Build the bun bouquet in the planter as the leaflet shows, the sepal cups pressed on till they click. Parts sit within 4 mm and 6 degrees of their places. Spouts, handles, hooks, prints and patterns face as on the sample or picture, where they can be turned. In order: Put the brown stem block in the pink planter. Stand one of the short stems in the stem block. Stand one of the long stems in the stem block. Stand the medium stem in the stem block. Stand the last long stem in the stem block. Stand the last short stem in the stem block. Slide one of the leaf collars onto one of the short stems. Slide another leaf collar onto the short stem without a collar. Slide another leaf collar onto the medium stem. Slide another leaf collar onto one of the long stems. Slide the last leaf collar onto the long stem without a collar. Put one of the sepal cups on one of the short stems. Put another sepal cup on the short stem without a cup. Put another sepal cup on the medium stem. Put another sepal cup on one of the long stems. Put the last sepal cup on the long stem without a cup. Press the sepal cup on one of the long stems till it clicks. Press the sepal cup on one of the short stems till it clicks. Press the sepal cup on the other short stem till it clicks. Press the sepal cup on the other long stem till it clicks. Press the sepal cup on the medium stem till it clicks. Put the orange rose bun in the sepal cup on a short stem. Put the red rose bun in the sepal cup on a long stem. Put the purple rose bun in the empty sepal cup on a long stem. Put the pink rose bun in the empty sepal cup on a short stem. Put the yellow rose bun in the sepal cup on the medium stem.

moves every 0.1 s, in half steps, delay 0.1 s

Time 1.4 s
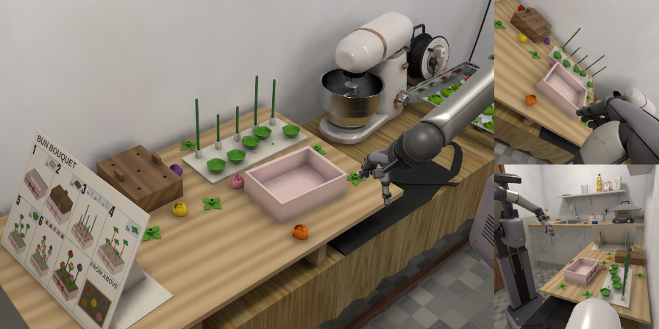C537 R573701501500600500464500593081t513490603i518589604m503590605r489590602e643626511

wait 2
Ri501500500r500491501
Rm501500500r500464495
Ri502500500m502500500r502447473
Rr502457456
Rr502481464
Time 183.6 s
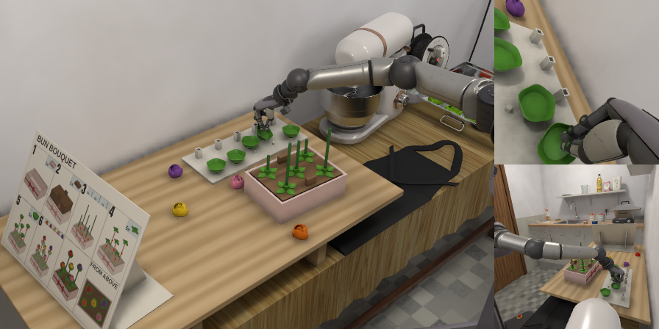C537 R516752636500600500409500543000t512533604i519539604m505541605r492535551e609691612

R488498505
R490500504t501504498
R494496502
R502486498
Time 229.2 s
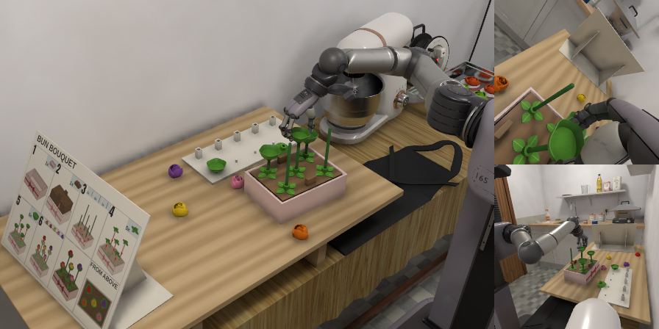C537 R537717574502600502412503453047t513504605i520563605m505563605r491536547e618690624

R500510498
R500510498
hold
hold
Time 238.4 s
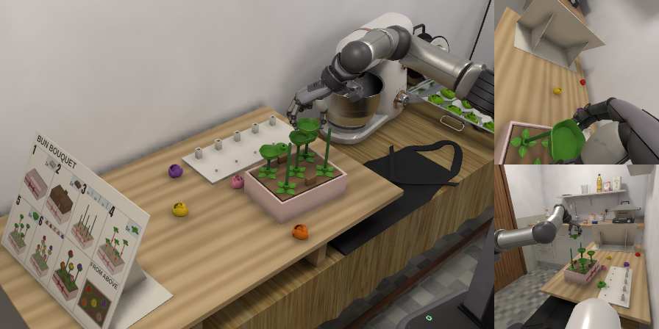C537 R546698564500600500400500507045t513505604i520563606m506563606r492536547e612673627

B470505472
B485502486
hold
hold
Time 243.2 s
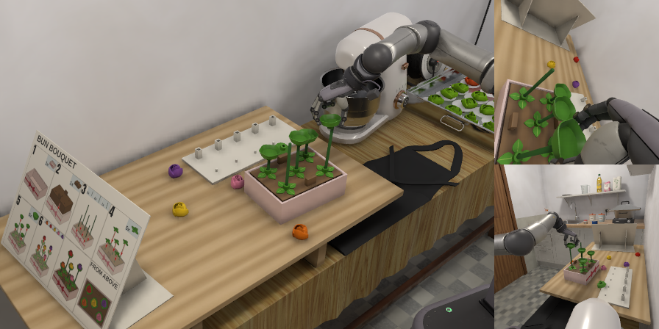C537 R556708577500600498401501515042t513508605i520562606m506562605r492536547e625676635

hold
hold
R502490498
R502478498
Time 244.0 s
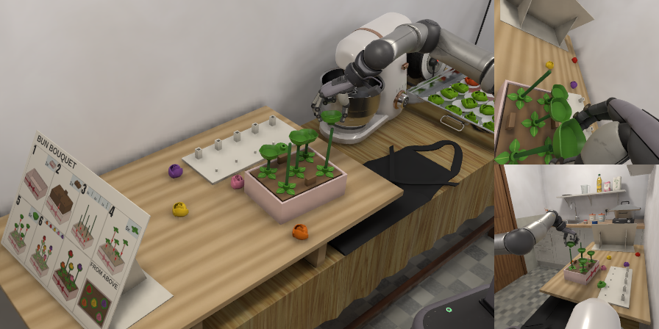C537 R556704577499600502401499514042t513508605i520561605m506563605r492536547e623674634

R498466492531498513500t499506500i499497500
R498472492525498511500t500507500m500496500
R500482494516498507500m500496499r500500499
Rt500509499i500494499m500493499
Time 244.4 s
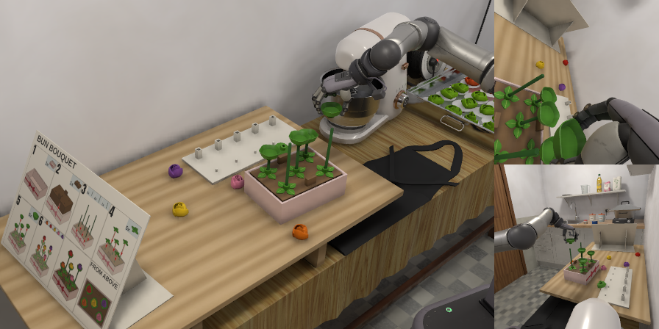C537 R556699577492598517401490512042t512508605i520561605m506563606r492536548e621671630

R502496498t500506500i500495499m500494499
Ri500496499
Rm500496499r500500501
Rt501508499
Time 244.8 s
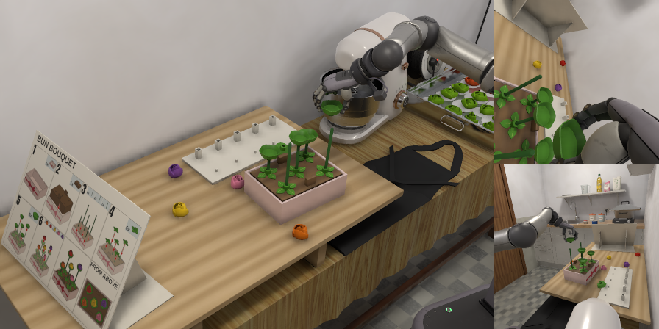C537 R556698577491598519401489512041t512507605i520560605m506562606r492536548e621671630

R504502496
R506510494
R510520492500502502500
R512530491498502502500
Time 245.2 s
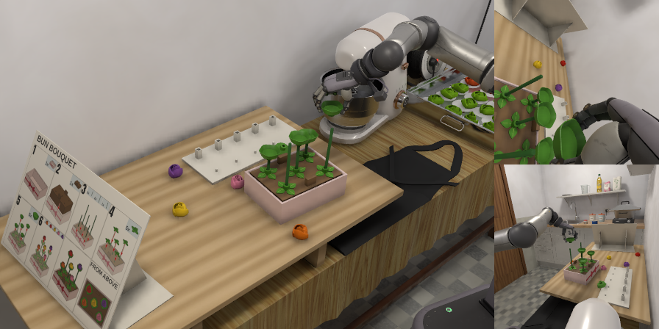C537 R556699576491598519401489512041t513508604i520560605m506562606r492536548e621671630

R515534489498502502500
R515532489498502502500
R512526491
R508518494
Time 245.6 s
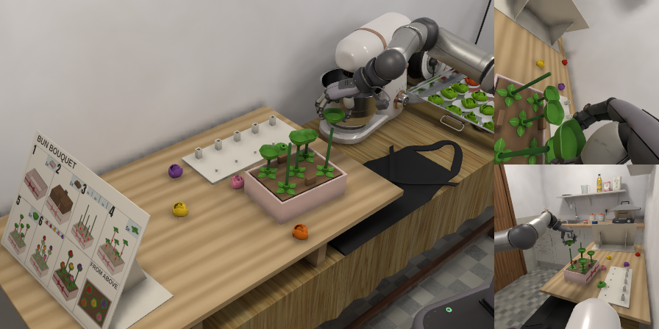C537 R558704575490598518402488513041t513508604i520560605m506562606r492536549e621672631

R504512498
R500508500
R498506502
R498504502
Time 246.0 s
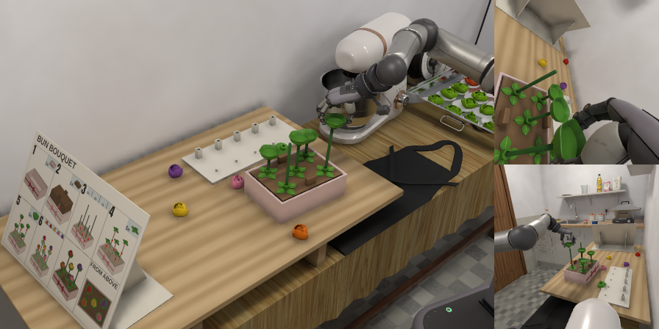C537 R558707574490598518402488513041t513508604i520560605m506562606r492536549e621673631

R498504504
R498504504
R498506504
R498506502
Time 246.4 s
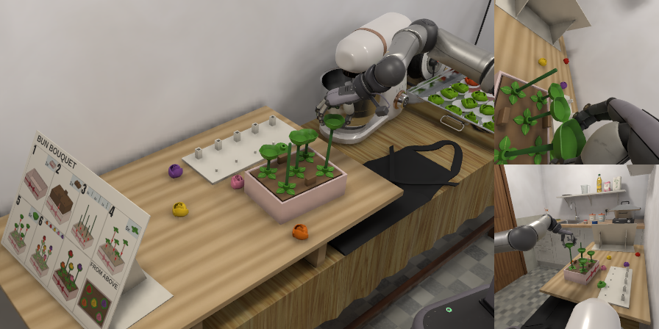C537 R558708575490598518402488513041t513508604i520560605m506562606r492536549e621673631

R500506500
R500506500
R500506502
R498506504
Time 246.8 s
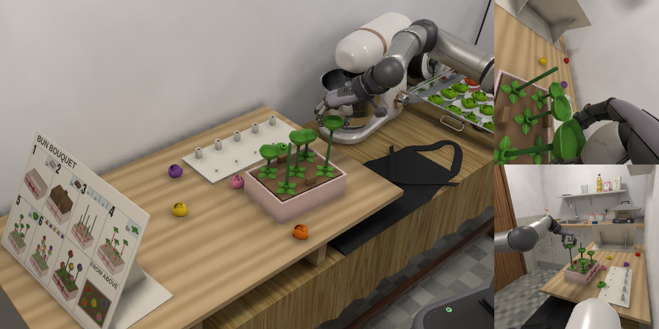C537 R557709576490598518402488513041t513508604i520560605m506562606r492536549e621674631

R496504506
R496504506
R498502506
hold
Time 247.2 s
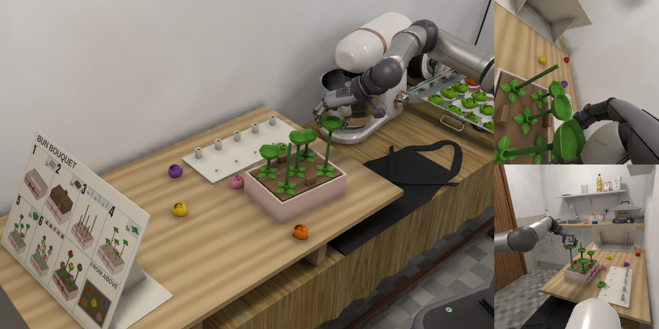C537 R557710577490598518402488513041t513508604i520560605m506562606r492536549e622674632

hold
hold
hold
Rt500503501i500498500m500498500
R502496498t499500500i500499500m500499500
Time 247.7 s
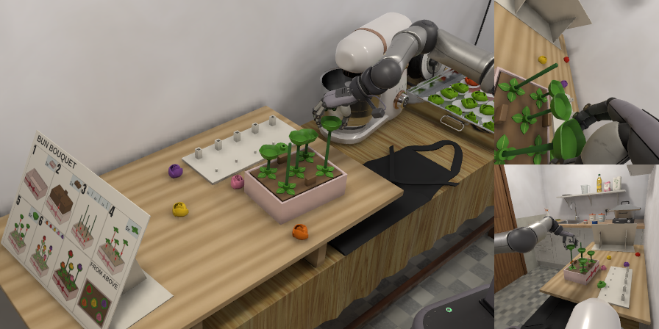C537 R557710577490598518402488513041t513508604i520560605m506562606r492536549e622674632

R502494498t500499500i500502500m500502500
R502490498t500498500i500503500m500503500
R502478498t500497500i500504500m500504500
R500468498t500493500i500511500m500511500r500499502e498500498
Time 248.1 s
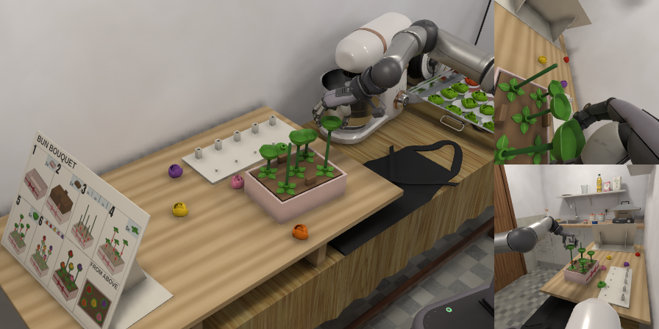C537 R557709577490598518402488513046t513505604i520563605m506564606r492536549e622674632

R500458498t500487500i500518500m500517499r500499504
R502458498t500490500r500499504
R502468498t500497500r500499504
Rt500503500r500499503
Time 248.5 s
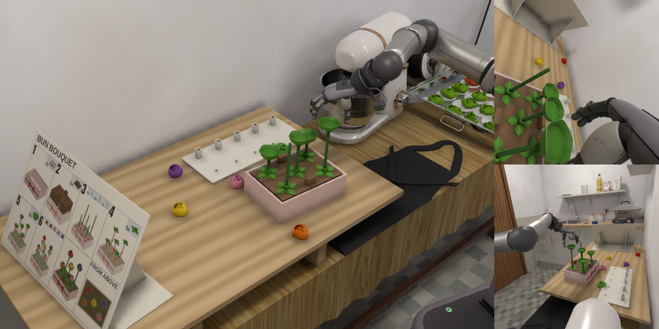C537 R556704577490598518402488513074t513493604i520580605m506580605r492534552e622673632

hold
hold
Rr500500501
hold
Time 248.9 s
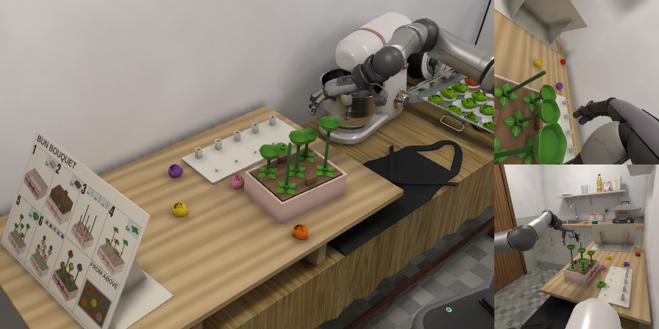C537 R556702577490598518402488513072t513497604i520581605m506582605r492534555e621673631

Rm499500500
Rt500499500i498502500m499491499
Rt500496500i496505500m498474491
Rt500494499i494506499m499460473
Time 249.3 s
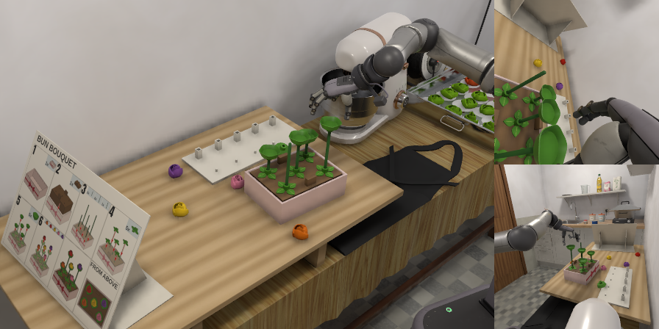C537 R556702577490598518402488513071t513496604i519583605m505576604r492534555e621673631

Rt500494499i494505499m501466462
Rm501482469
hold
Rm500499494
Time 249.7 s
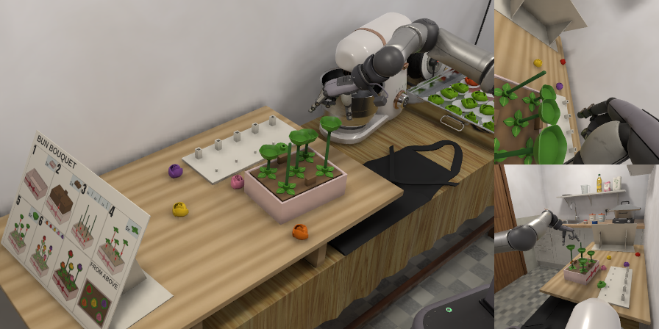C537 R556702577490598518402488513061t513490603i513588604m505537566r492534555e621673631

hold
Rt500502501i500498501
R502492498t500513501i500486501
R502482498t500511501i500484501
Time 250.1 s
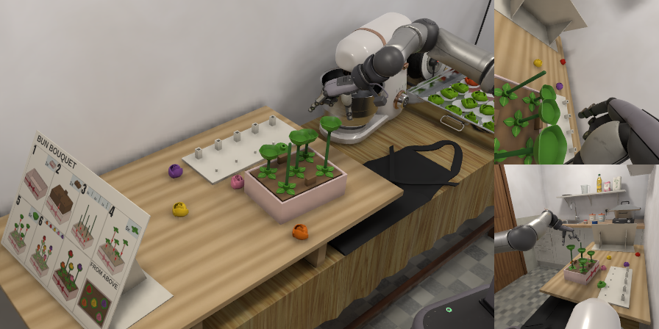C537 R557702577490598518402488513055t513493604i513584605m505537563r492534555e621673631

R502474498t500512500i500487500
R502470498t500510500i500488500
R502474498t500512500i500494500
Rt500511500i500495500
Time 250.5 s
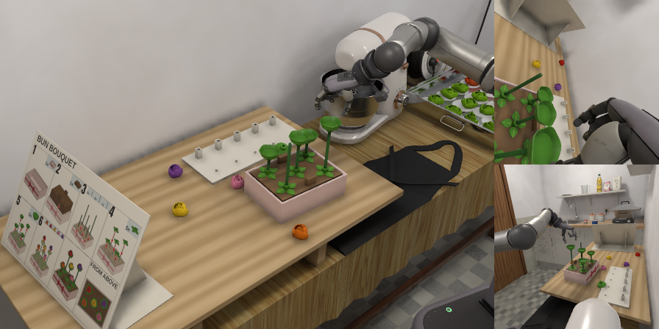C537 R557698577490598518402488513031t513508605i513567605m505537563r492534555e621672631

Rt500499500
Rt500502500i500493500m500500498r500500499
Ri500497500m501500500r500501500
Rt500504500r500501500
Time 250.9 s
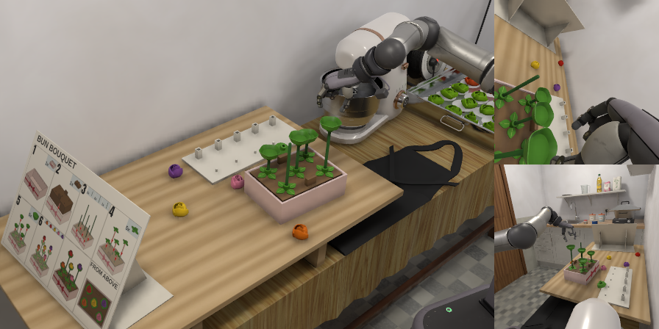C537 R557697577490598518402488513025t513512605i513562605m505536562r492534555e621671631

Ri500498500m500500501r500500501 B501500500
Rt500502500i500501500 B508502500
Ri500501500 B520505501
R496500496 B533509502
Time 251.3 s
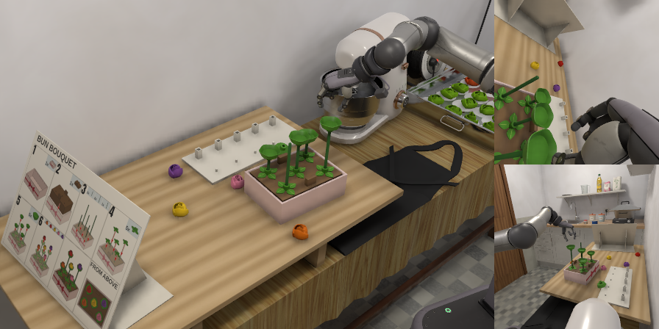C537 R555696575490598518402487513022t513515605i513563605m505536562r492534556e618671628

B545512502
B554515502
B559516502
B561517503
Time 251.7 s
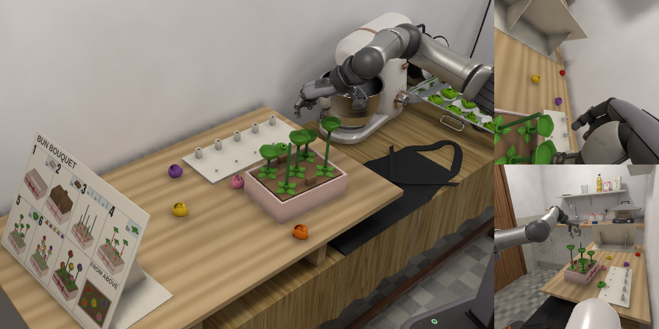C537 R537697559490598518402488513023t513515605i513563605m505536562r492534556e601671614

B561516503
B558515502
B551514502
B541512502
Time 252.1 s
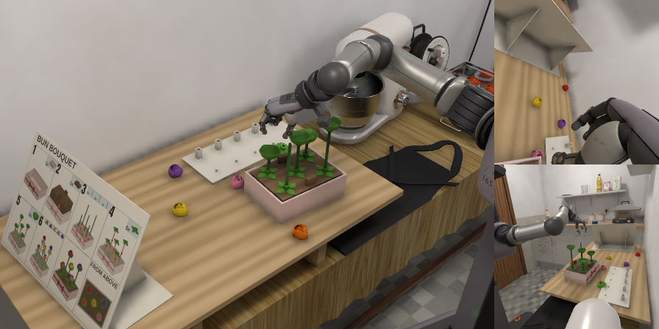C537 R516697542490598518401488512023t513515605i513563605m505536562r492534556e581671597

B530508502
B517504501
hold
hold
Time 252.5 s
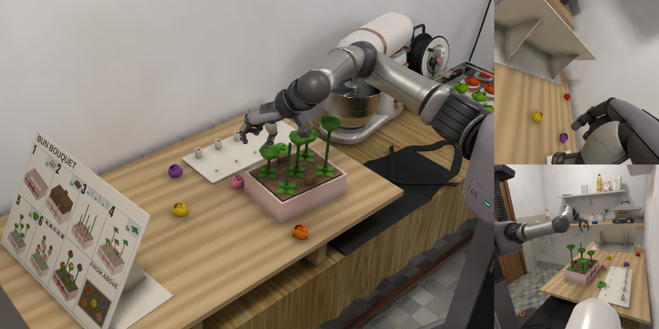C537 R510697536490598518401488512023t513515605i513563605m505536562r492534556e574671591

hold
hold
hold
hold
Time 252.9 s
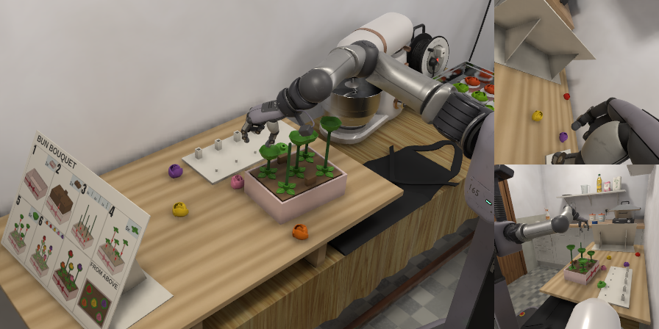C537 R510697536490598518401488512023t513515605i513563605m505536562r492534556e574671591

hold
hold
R507502516496498500500
R512506539490496502500
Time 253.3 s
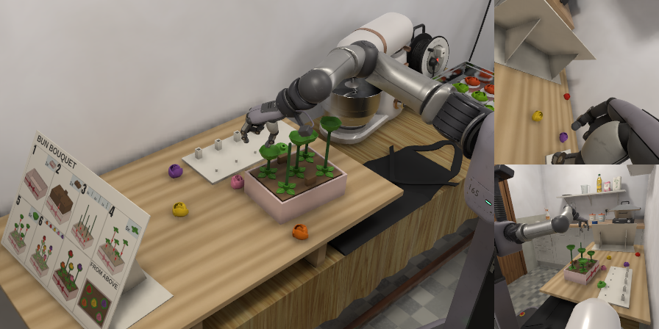C537 R510697536490598518401488511023t513515605i513563605m505536562r492534556e575672591

R520514577480492503500
R529522607472490505500
R536528630466488504500
R539534640464488504500
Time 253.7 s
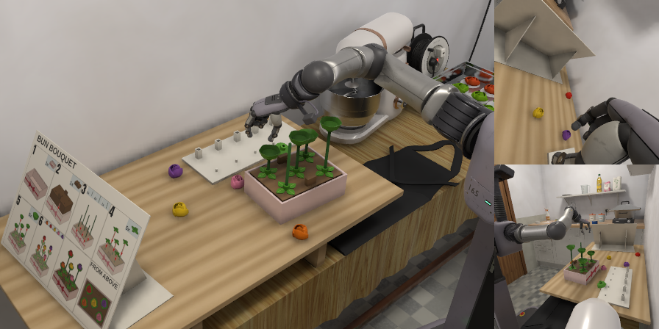C537 R514700551488599504401487508023t513515605i513563605m505536562r492534556e588681604

R539538644464486504500
R539544644464486504500
R539548644462486504500
R537552642462486504500
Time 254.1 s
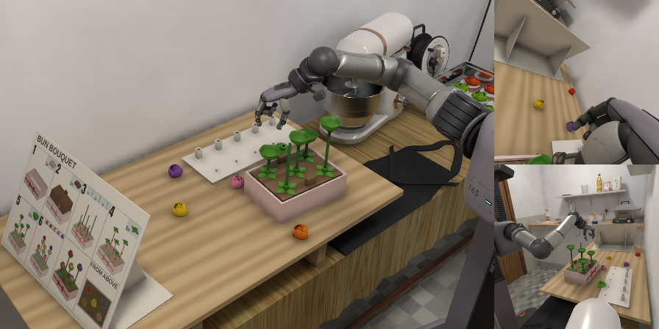C537 R520707573486598483401487503023t513515605i513563605m505536562r492534556e611696612

R537558642462488506500
R536564638462488506500
R536572636462488506500
R534578630464486504500
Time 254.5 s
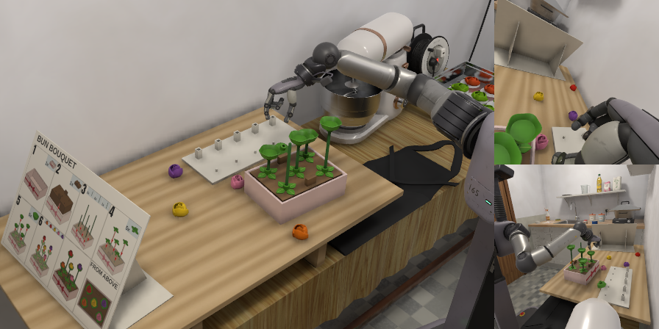C537 R526717594486591461401484499023t513515605i513563605m505536562r492534556e625706612

R530588624464486504500
R529598611464486504500e481542483
R524610595464486506500e463542480
R520616577466486506500e447534481
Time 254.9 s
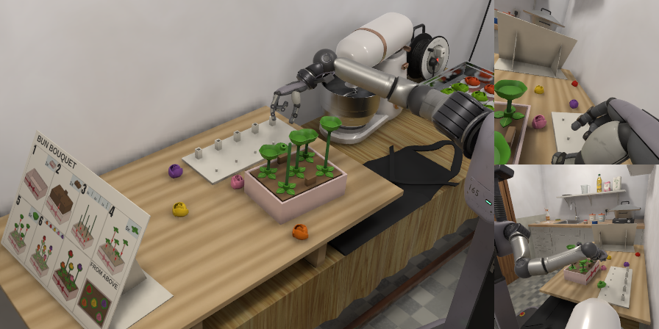C537 R530731613487580442402481495023t513515605i513563605m505536562r492534556e624713609

R514604551472488505500e445524483
R507582528480492503500
R504548510488496501500
R502522502
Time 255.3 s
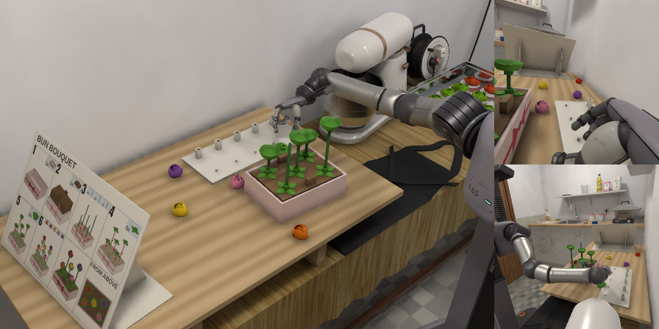C537 R532745619489571430403478493023t513515605i513563605m505536562r492534556e616717607

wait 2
R500500498
hold
R500504498t500505500i500495500
R500514498
